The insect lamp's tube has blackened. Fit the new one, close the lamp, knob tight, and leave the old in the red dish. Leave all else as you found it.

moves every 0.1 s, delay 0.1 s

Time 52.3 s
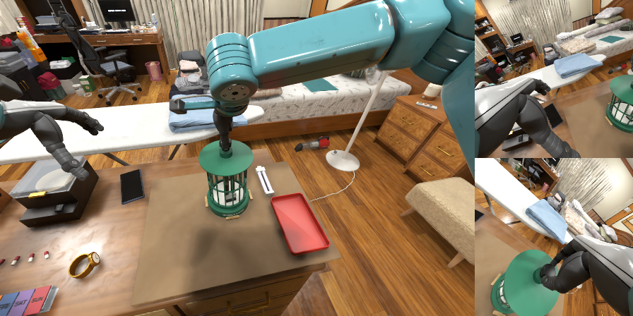C542 R493570346500600500473500596014t516527624i515567625m507544568e574511314 L431558321537592513534500406096t515525616i521382616m504381618e386496230 E483542

R500500499500448500500m500500497
R500500499500451501500e520519500
R500500500500453501500m500501497
R499499500500453500500e500535509
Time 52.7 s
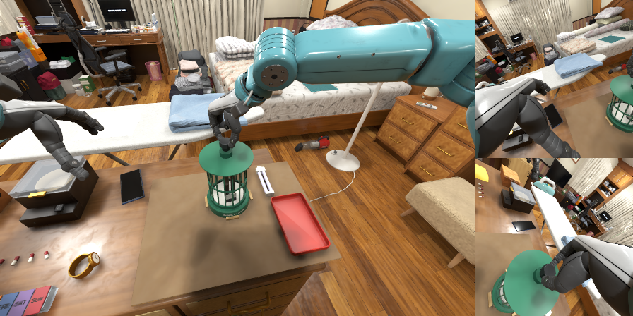C542 R493570346500600500415500553014t516527624i515567625m507544564e584520314 L431558321537592513534500406096t515525616i521382616m504381618e386496230 E483542

R499500500500450499500e488545514
R500500500500448500500
R500500500500445500500
R500499499500447500500
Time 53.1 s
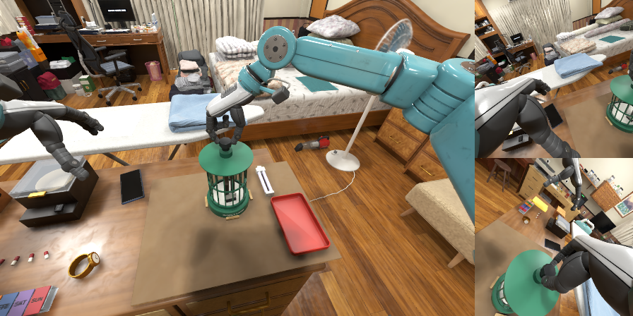C542 R493570346500600500401500484014t516527624i515567625m507545563e575534320 L431558321537592513535500406096t515525616i521382616m504381618e386496230 E483542

R500499499500465500500
R500500499500486500500
hold
hold
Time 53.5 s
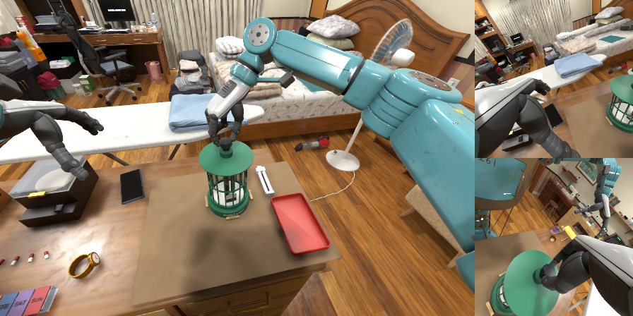C542 R493570346499600499416499446014t516526624i515566625m507545563e567536321 L431558321537592513534500406096t515525616i521382616m504381618e386496230 E483542

hold
R500500500501502500500t500511497i502489497
R501500500501506500500t500504499i501496499
R501499500500517500500t500499500i500501500
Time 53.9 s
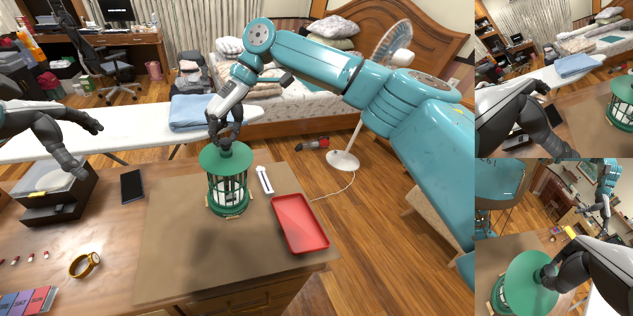C542 R493570346499600500415500447015t515526624i515566625m507545563e568536321 L431558321537592513534500406096t515525616i521382616m504381618e386496230 E483542

R500500500500530499500t501499500i500501500
R500500500500542499500t501498500i500502500
R501500500500550500500t501498500i500502500
R501499500500552501500t501497500i500503500e528481489
